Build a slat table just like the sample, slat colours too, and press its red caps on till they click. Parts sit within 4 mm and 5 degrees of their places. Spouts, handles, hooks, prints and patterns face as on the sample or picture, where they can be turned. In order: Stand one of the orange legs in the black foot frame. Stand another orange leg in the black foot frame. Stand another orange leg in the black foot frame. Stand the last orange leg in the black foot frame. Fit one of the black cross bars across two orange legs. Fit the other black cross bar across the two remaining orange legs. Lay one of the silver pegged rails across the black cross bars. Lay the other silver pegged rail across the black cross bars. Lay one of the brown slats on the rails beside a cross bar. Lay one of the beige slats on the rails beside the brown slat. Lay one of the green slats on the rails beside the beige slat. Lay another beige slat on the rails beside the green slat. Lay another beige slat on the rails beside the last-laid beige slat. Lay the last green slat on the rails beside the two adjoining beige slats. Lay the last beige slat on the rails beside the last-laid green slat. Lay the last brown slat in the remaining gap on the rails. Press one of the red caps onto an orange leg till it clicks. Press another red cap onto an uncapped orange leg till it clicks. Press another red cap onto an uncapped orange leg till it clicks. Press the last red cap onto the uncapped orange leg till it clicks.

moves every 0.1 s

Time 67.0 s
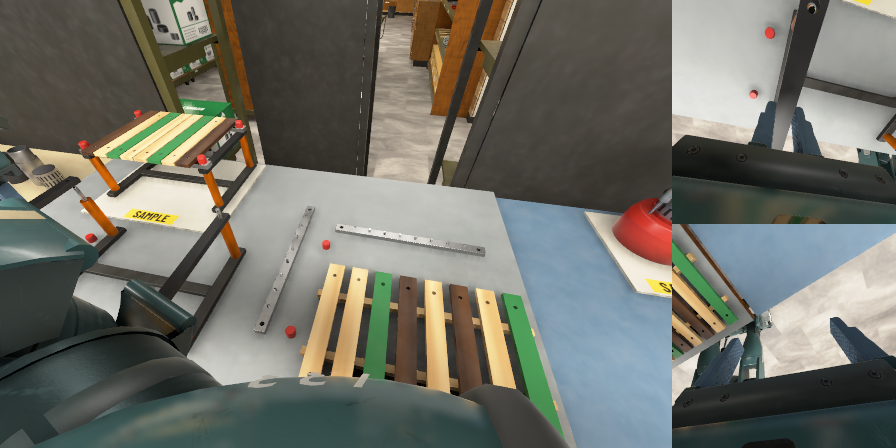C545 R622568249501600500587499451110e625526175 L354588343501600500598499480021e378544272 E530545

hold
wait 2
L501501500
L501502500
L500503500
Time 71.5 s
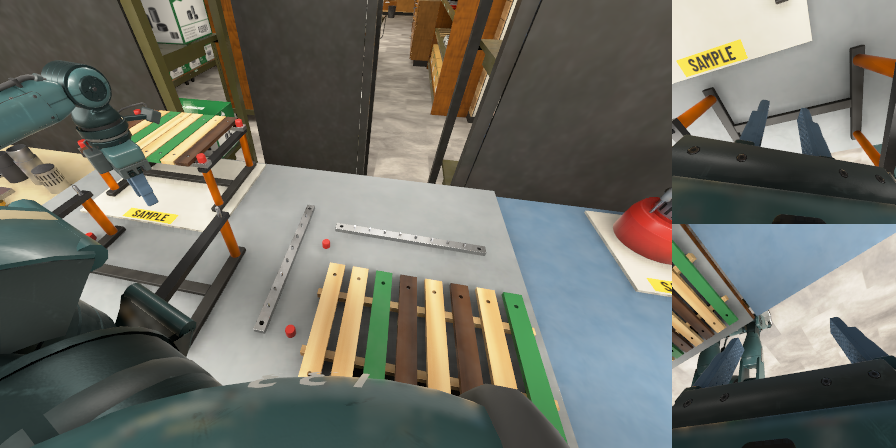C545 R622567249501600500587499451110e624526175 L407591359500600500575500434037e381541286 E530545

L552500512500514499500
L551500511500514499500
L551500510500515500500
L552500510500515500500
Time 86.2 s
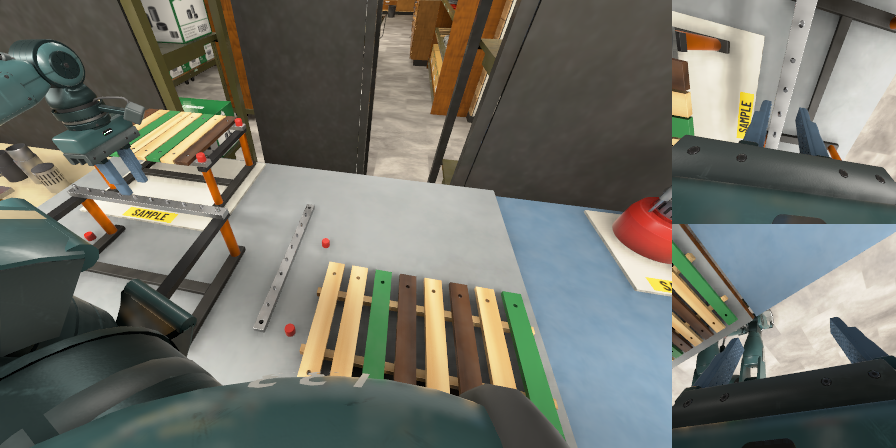C545 R622567249501600500587499451110e625525174 L401584359508600498481500402032e382541286 E530545

B490478504
B491480503
B495488501
hold
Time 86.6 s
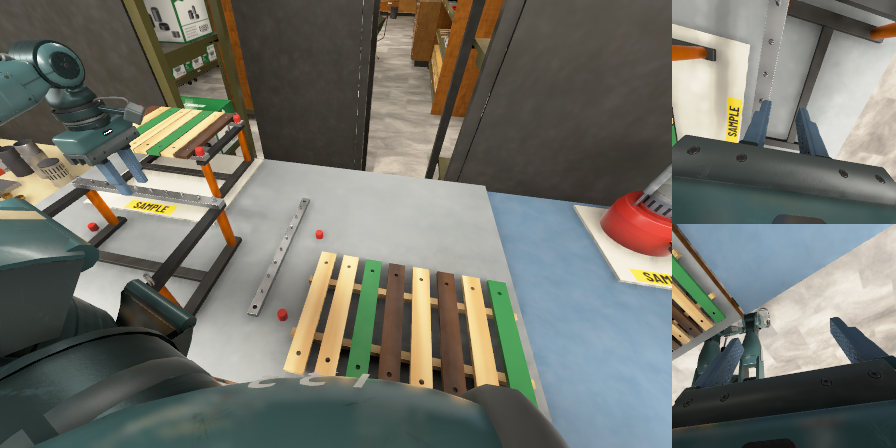C545 R622567249501600500587500451110e624526175 L401584359508600499481500402032e381542287 E530545

hold
hold
hold
hold
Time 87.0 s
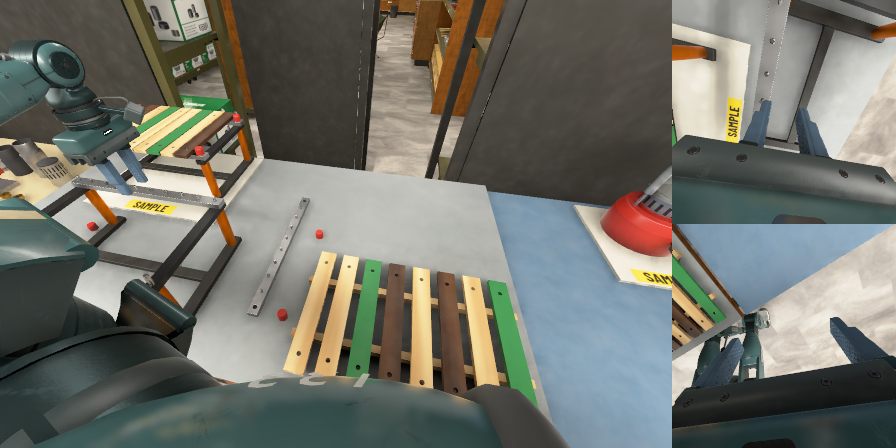C545 R622567249501600500587499451110e624526175 L401584359508600498481500402032e381541287 E530545

hold
L504500498500497500505
L510500495500493500500
L515501493500489501500
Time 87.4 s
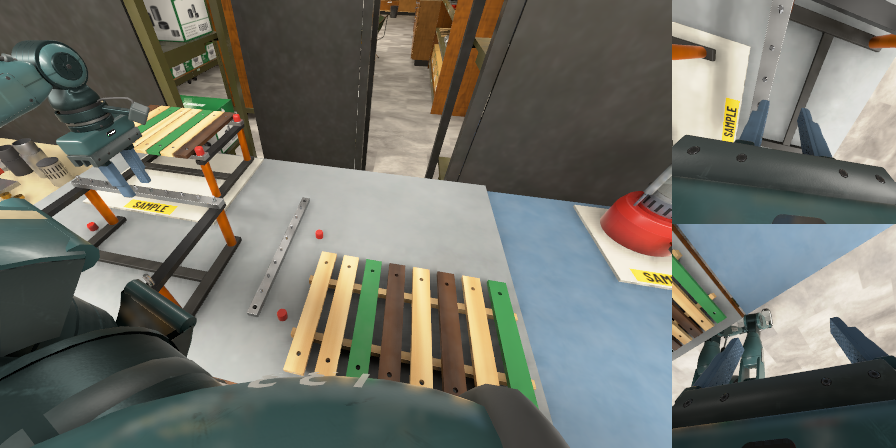C545 R622567249501600500587499451110e624526175 L404584358508600499488500401037e381542286 E530545

L519501491500486501500
L522501489500483501500
L524501488500482501500
L525501488500482501500
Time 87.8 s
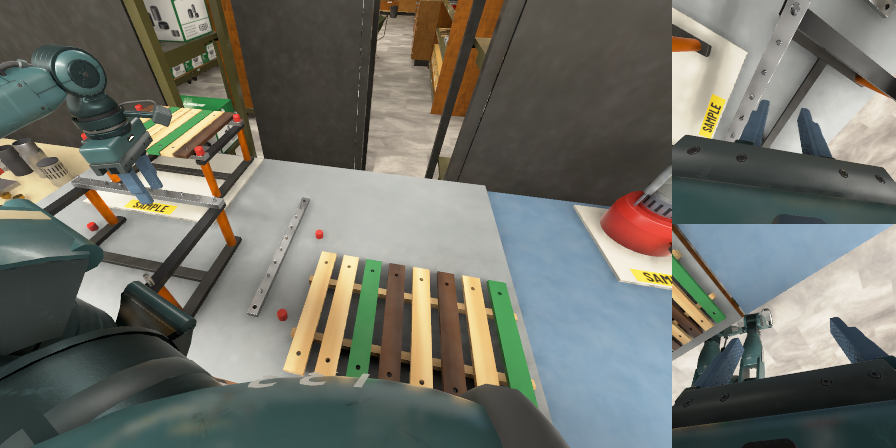C545 R622567249501600500587499451110e624526175 L413585353505600500512500401037e380541284 E530545

L525501488500482500500
L525502488500481500500
L525503488500481501500
L526504488500482501500
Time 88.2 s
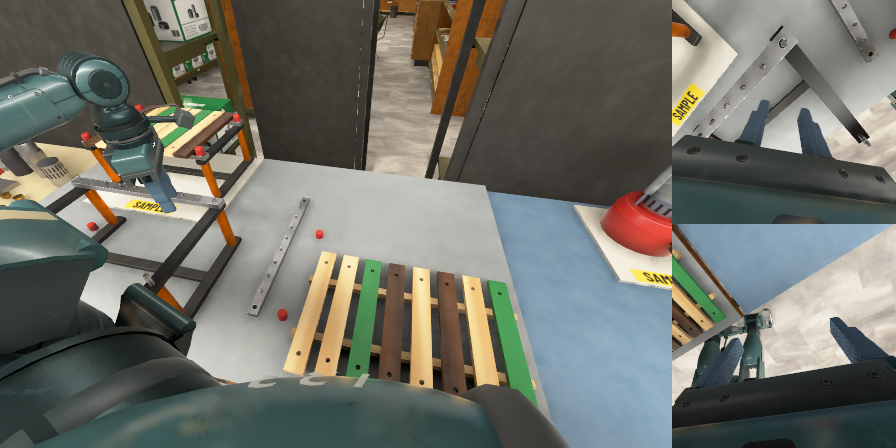C545 R622567249501600500587499451110e624526175 L423585348504600501536500407037e380541284 E530545

L526505488500482500500
L525506487499481500500e503502506
L525505487499481500500
L526505487499481500500
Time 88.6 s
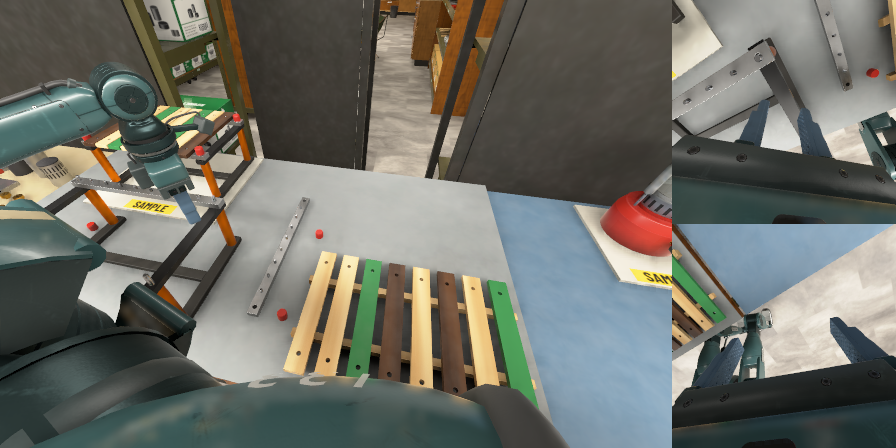C545 R622567249501600500587499451110e624525175 L434587343503600502560500420037e381541287 E530545

L526506487499482500500
L526506487499482500500
L526507487499481500500
L526511488500482500500
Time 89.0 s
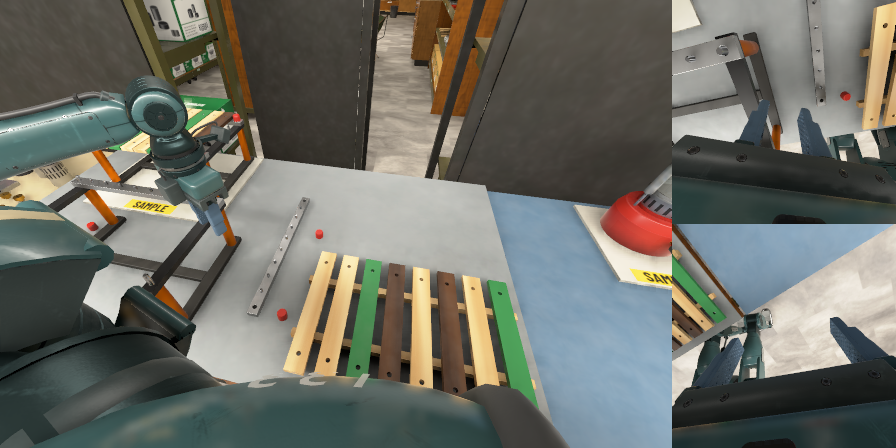C545 R622567249501600500587499451110e624525175 L447591336501600501582499442037e383540292 E530545

L526517488499482500500
L526522487499482500500
L525524487499482500500
L523523489499484500500
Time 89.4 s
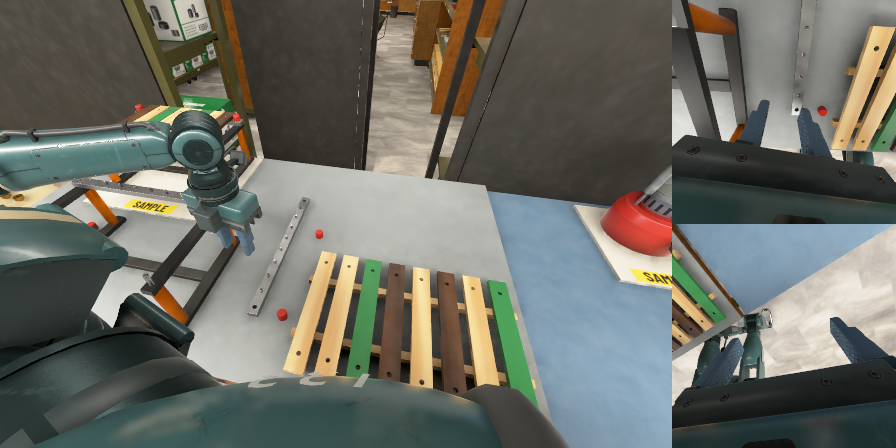C545 R622567249501600500587499451110e624525175 L458600331500600499594499466037e387540301 E530545

L520520491500486500500
L514515493500489499500
L510510495500493499500
L505505497
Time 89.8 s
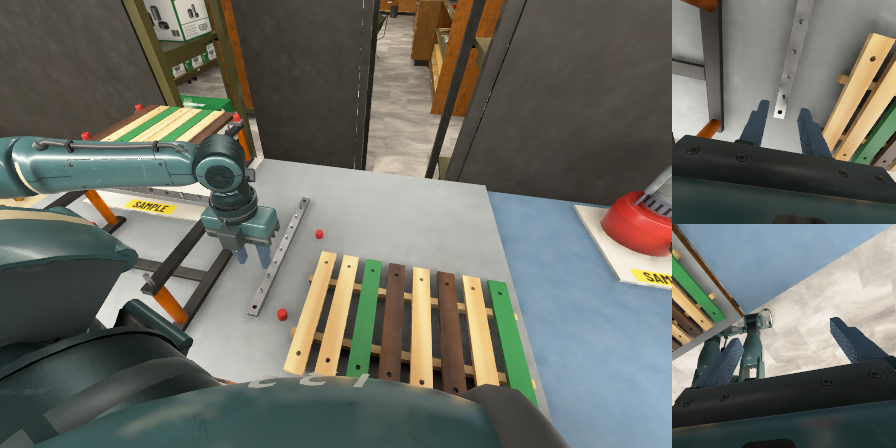C545 R622567249501600500587499451110e624525175 L463606328501600499598499479037e391541306 E530545

L502501499500499500500
hold
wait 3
L500500501
hold
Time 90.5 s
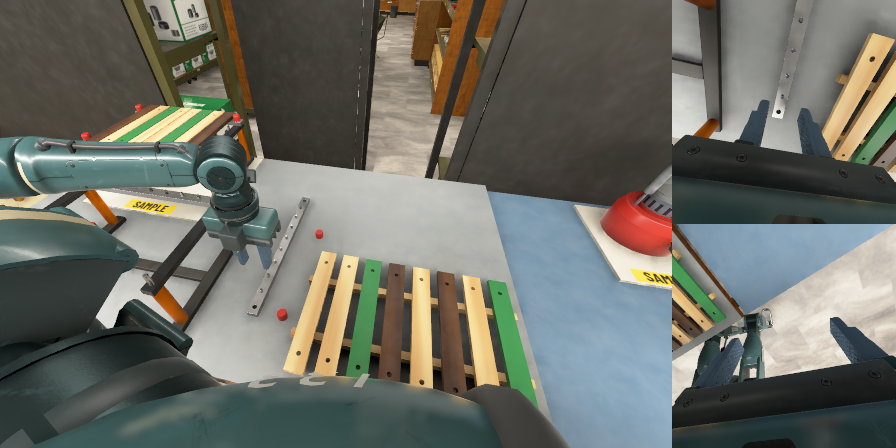C545 R622567249501600500587499451110e624525175 L463606328501600499598499480037e392541307 E530545

L500500501
hold
hold
hold
L502505508
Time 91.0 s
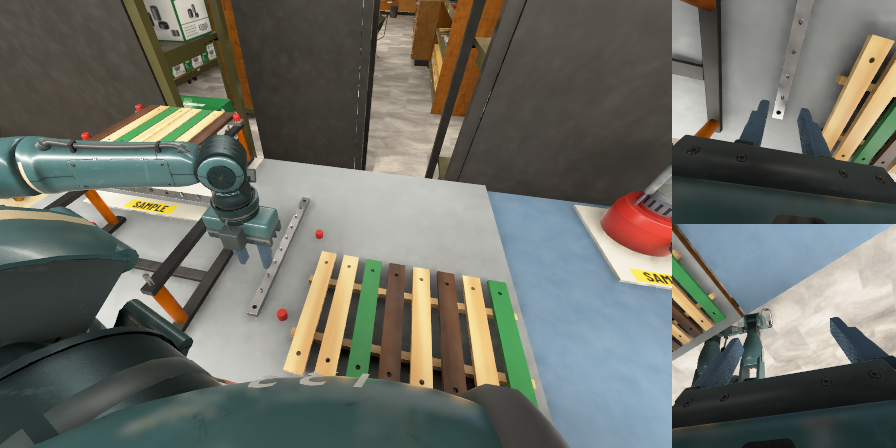C545 R622567249501600500587499451110e624525175 L463606329501600499598499479037e392541307 E530545

L504510517
L506516527
L507520535e516501520
L508522539
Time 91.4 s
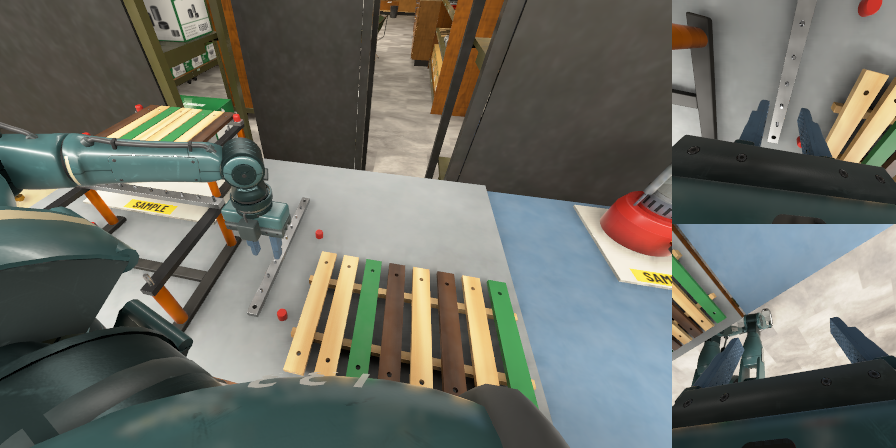C545 R622567249501600500587499451110e624526175 L466614341500600499598499480037e397542313 E530545

L509521539
L508521533
L506519529
L504518521
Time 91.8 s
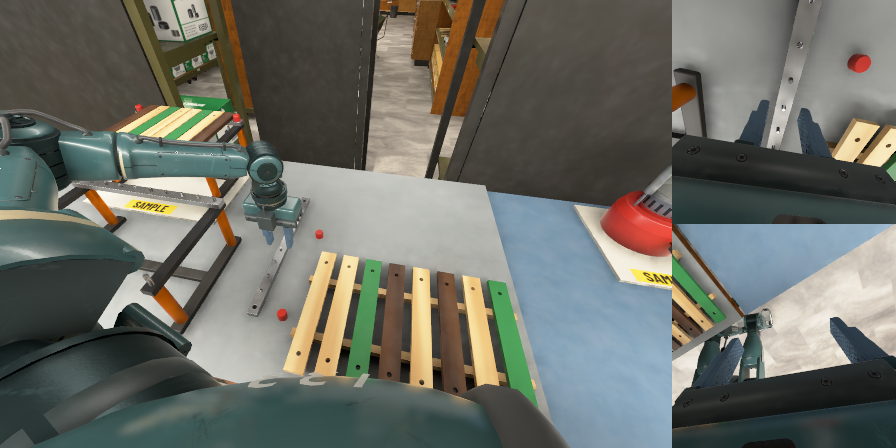C545 R622567249501600500587499451110e624526175 L469623355501600499598499480037e405544321 E530545

L503518513
L501516506
L500512501500500500500
L500506500
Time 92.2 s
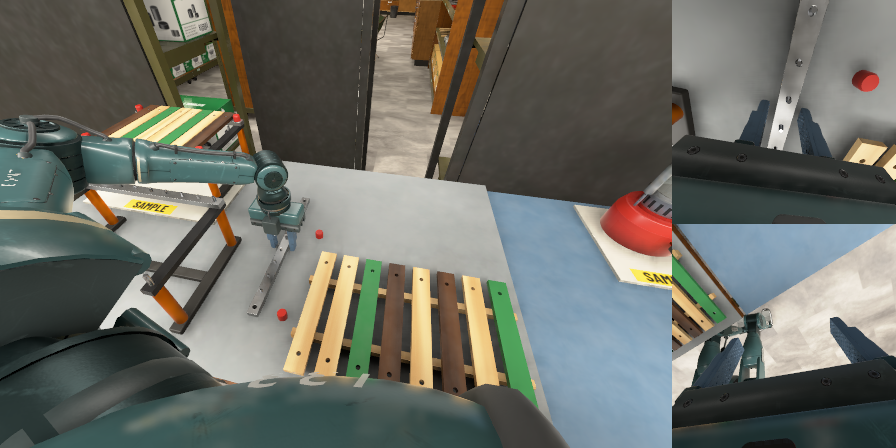C545 R622567249501600500587499451110e624526175 L470629358501600499598499480037e408546323 E530545

hold
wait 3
L500500500500500500463
hold
hold
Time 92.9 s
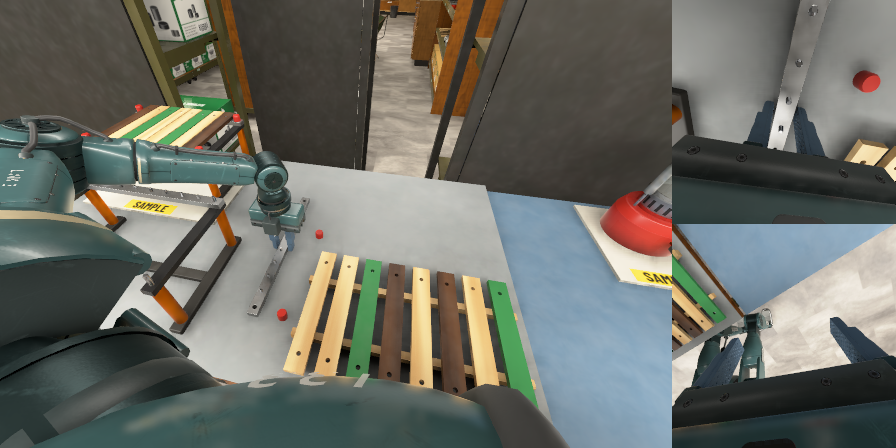C545 R622567249501600500587499451110e624526175 L470629358501600499598499480022e408546323 E530545

hold
hold
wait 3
L500491500
L499480499500499500500
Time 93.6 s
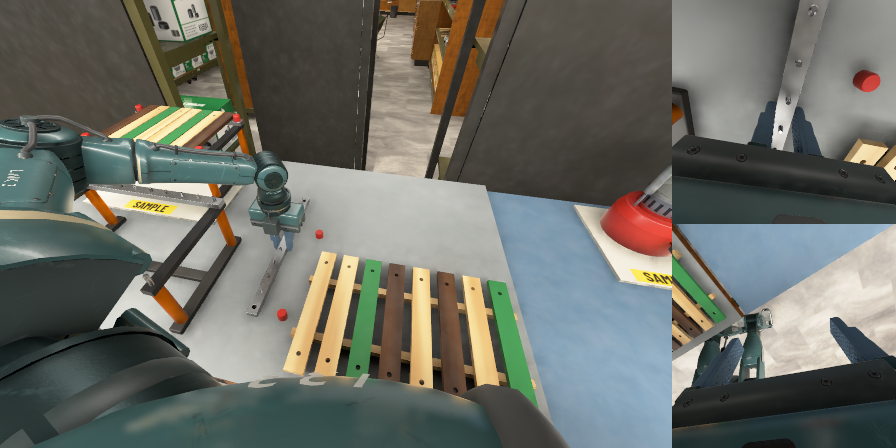C545 R622567249501600500587499451110e624526175 L470628357501600499598499480021e408546323 E530545

L495469496500497500500
L490462492500494500500
L485458487500490500500
L480456483500487500500
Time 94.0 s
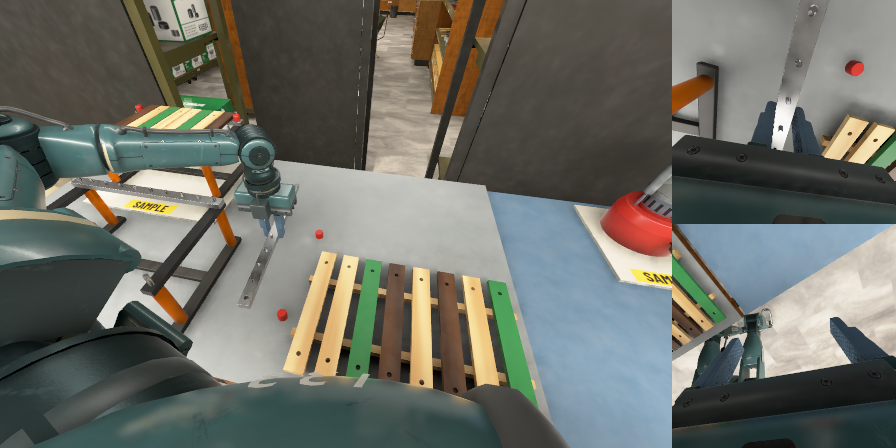C545 R622567249501600500587499451110e624526175 L466612354501600499599499489021e401542318 E530545

L478456481500486500500
L477457482500486500500
L476457482499486500500
L475459482499485500500
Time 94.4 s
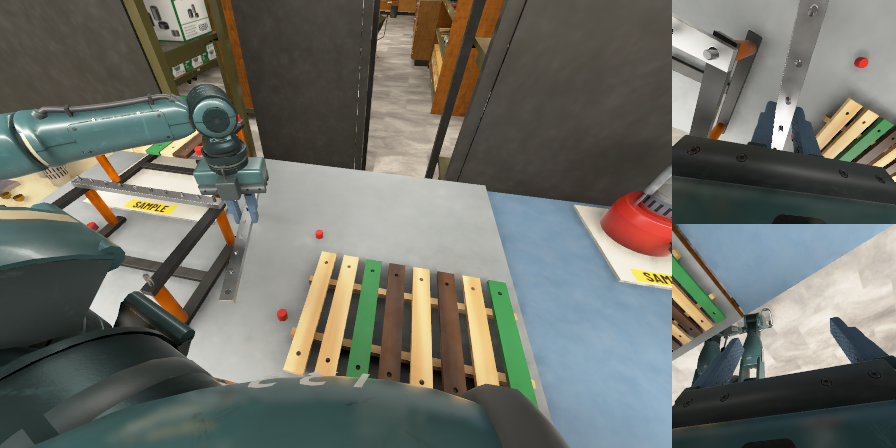C545 R622567249501600500587499451110e624526175 L456594346501600499600499509021e391539306 E530545

L472468481500484500500
L470480481500483500500
Re500500499 L468490481500482500500e483507466
L468497482499482500500e485511465
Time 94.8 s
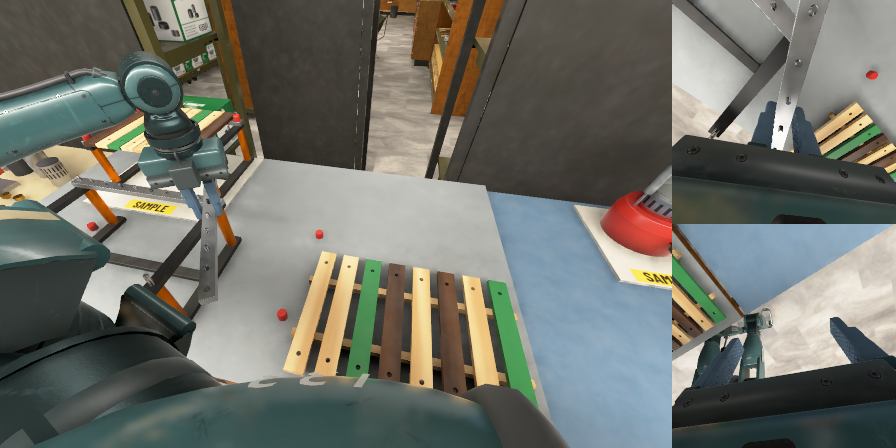C545 R622567249501600500587499451110e624526175 L443584338501600500594499534021e383540293 E530545

L467500483499482500500e487508465
L467500483499482501500e488506463
L467499484500482501500e491507464
L466499485500482500500
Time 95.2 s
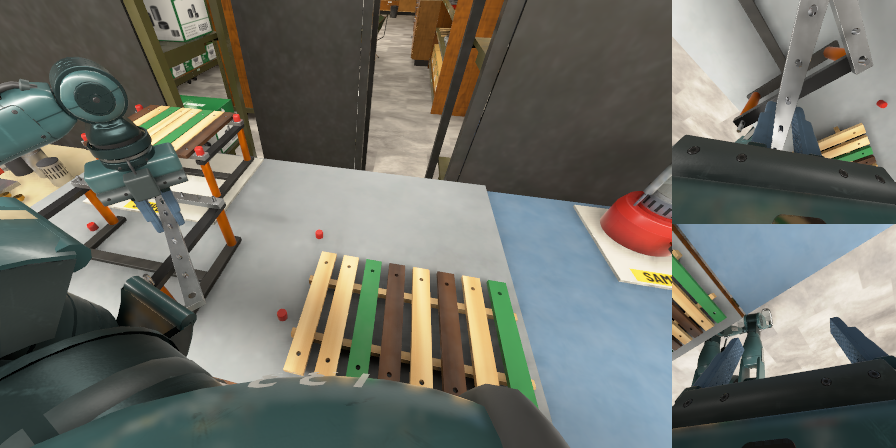C545 R622567249501600500587499451110e624525175 L429584331501600499581499558021e378544276 E530545

L466500486500483500500e494499462
L465500487500483500500e496489462
L464499488500482501500e498485465
L464499490500482501500
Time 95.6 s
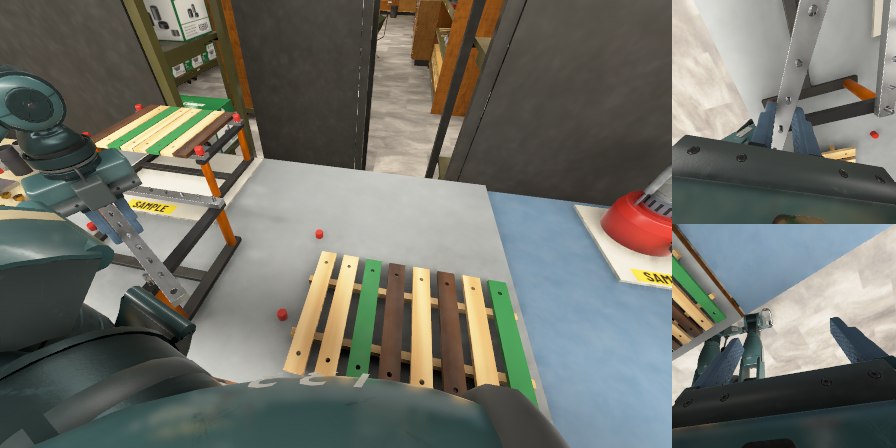C545 R622567249501600500587499451110e624525175 L414584325502600500563499578021e377541260 E530545

L464499491500482500500
L463499491500482500500
L463500491500483500500
L465500493500483501500e503502485
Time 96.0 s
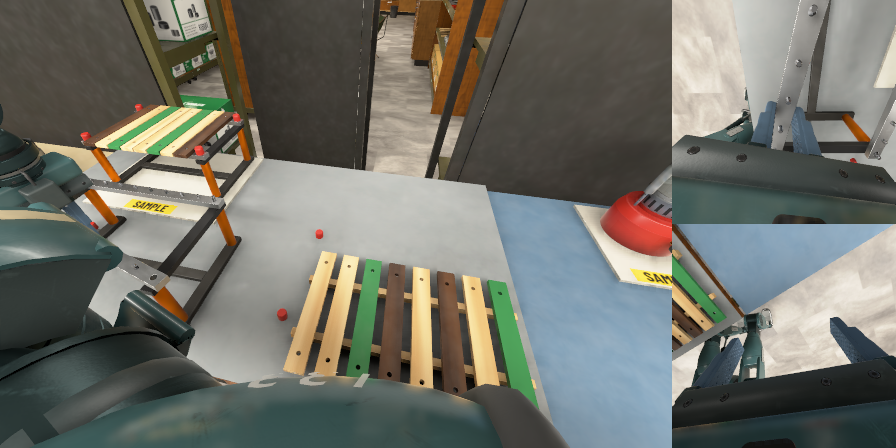C545 R622567249501600500587499451110e624525175 L398584321502600500540499591021e378540249 E530545

L468500494499485501500
L473501496500488500500
L483506498500492500500
L491510499500495500500
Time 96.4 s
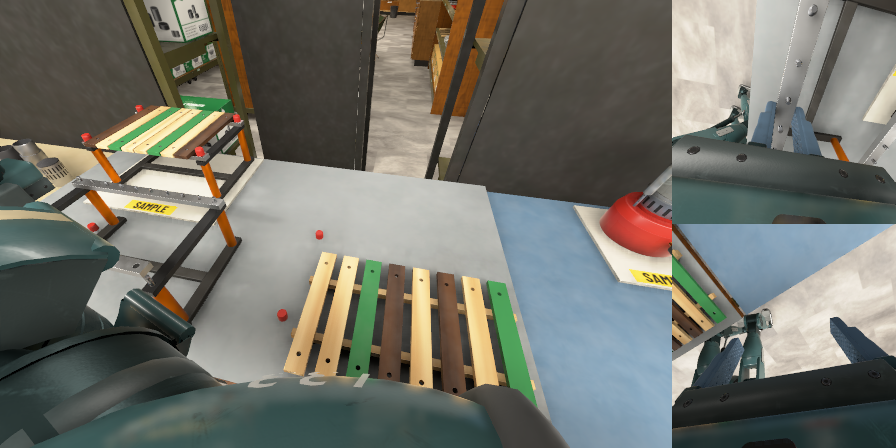C545 R622567249501600500587499451110e624526175 L387585320502600500523500597021e379541245 E530545

L497508499
hold
hold
hold
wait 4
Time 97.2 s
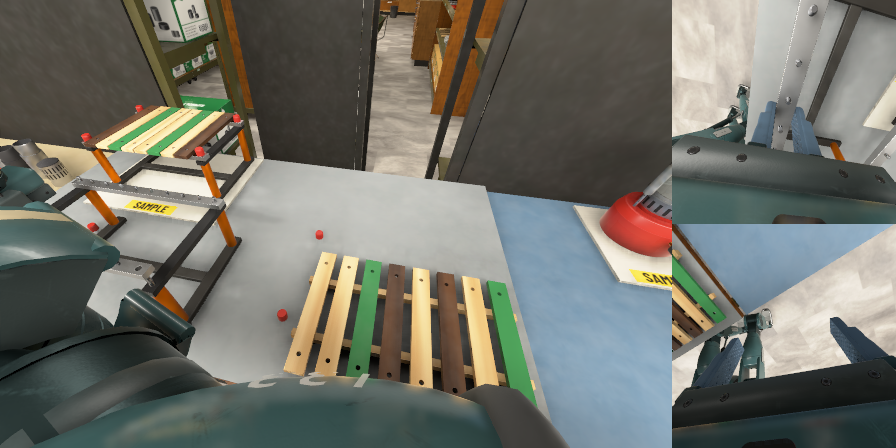C545 R622567249501600500587499451110e624526175 L386588319502600500521500598021e379541244 E530545

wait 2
L501501500
L501503500
L500504500
L500505500
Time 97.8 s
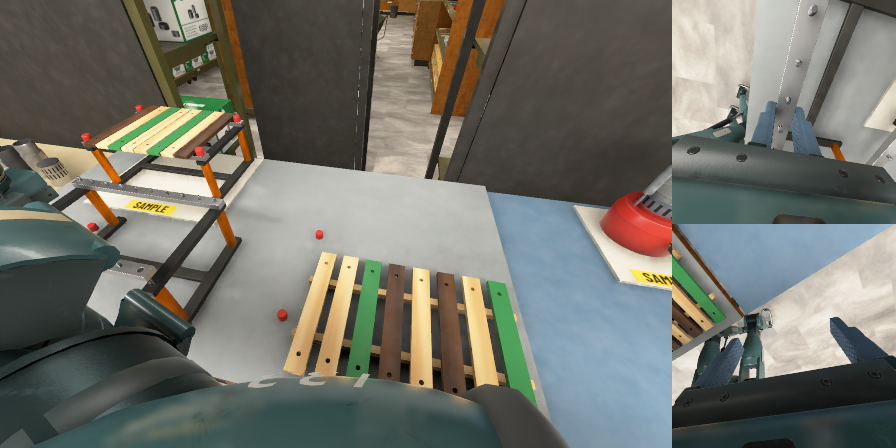C545 R622567249501600500587499451110e624526175 L386589319502600500521500598021e379541244 E530545

L500505500
L500505500
L500505500
L500505500
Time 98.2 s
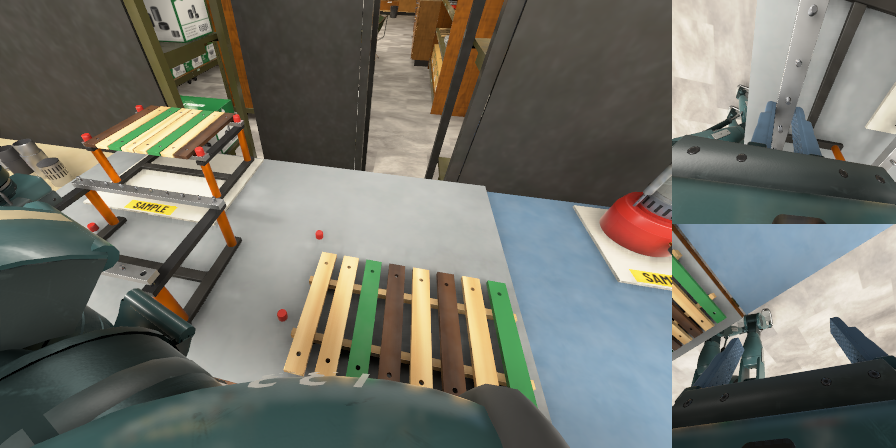C545 R622567249501600500587499451110e624526175 L386591319502600500521500598021e379542244 E530545

L500505500
L500505500
L500505500
L500505500
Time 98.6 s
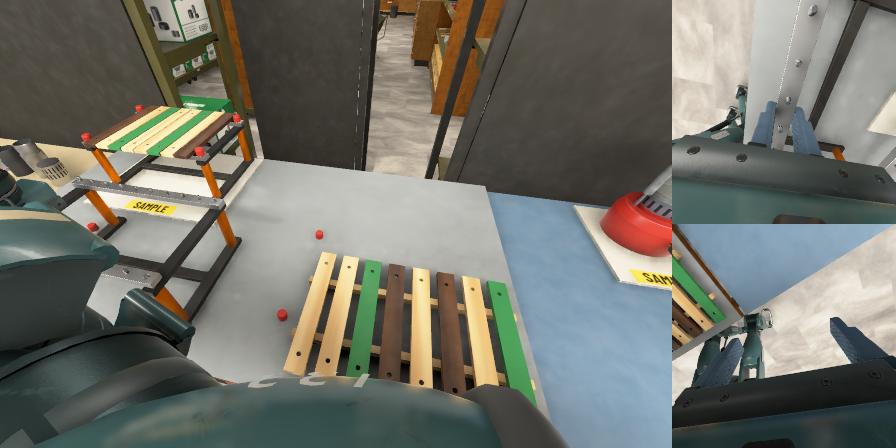C545 R622567249501600500587499451110e624526175 L386594319502600500521500598021e379542244 E530545

L500505499
L500504499e500503499
Le501504500
R500500500
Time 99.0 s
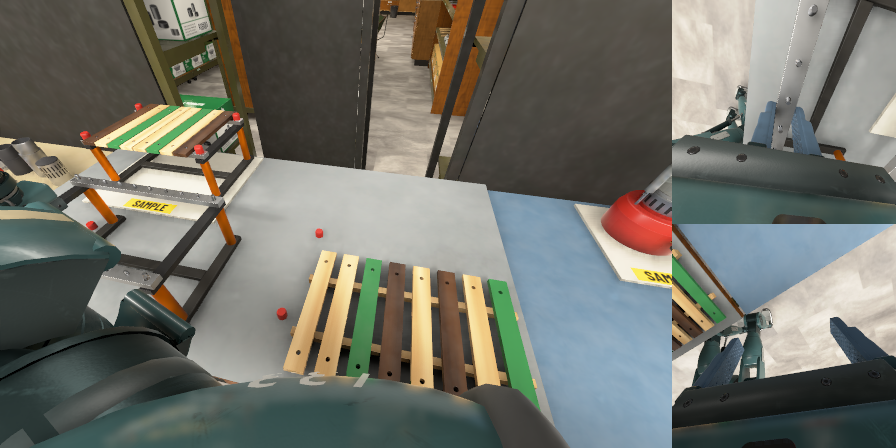C545 R622567249501600500587500451110e624525175 L386595319502600500521500598021e379543244 E530545

L500500501
hold
hold
hold
hold
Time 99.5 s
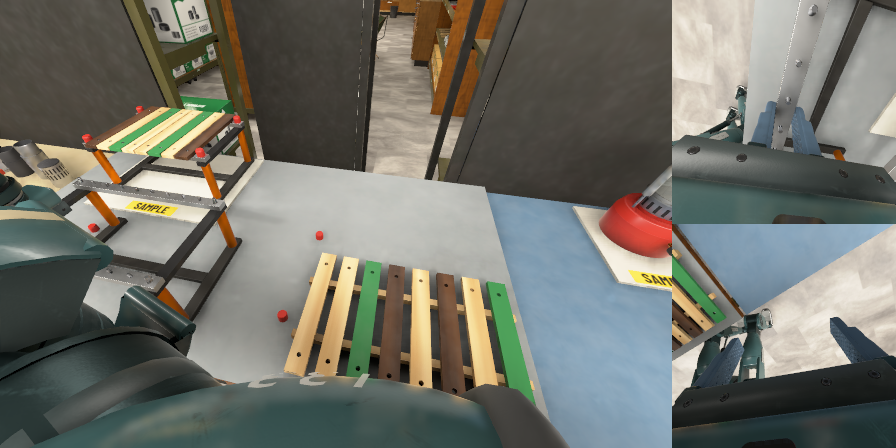C545 R622568249501600500587499451110e625526175 L386596319502600500521500598021e379544244 E530545

L500500500500500500511
hold
hold
hold
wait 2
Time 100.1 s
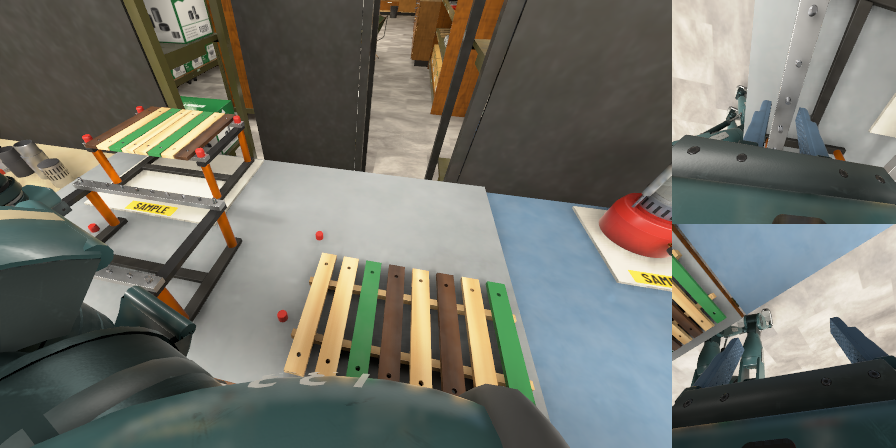C545 R622568249501600500587499451110e625526175 L386596319502600500521500598032e379544244 E530545

L500491500500500500509
L503481501500501500500
L515477505500504500500
L528480510500507500500
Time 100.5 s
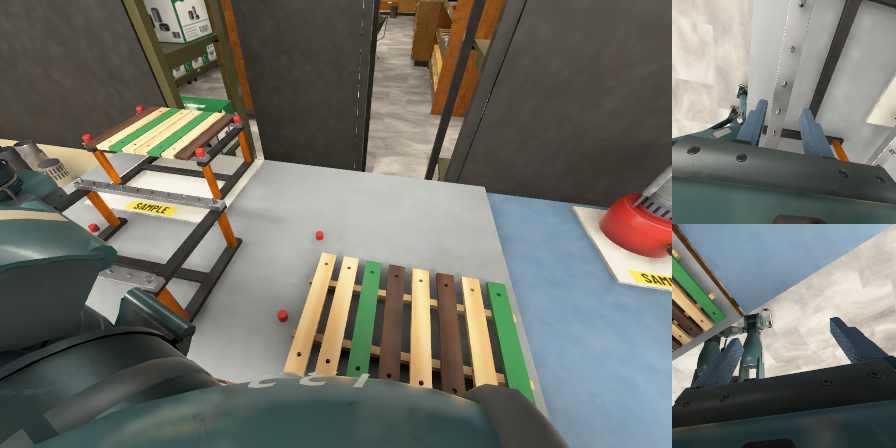C545 R622568249501600500587499451110e625526175 L390589321502600500525499597041e379542246 E530545

L540488513500510500500e496498523
L548496514500512500500e497501530
L551500514500513500500e497501533
L551502513500513500500e499497537
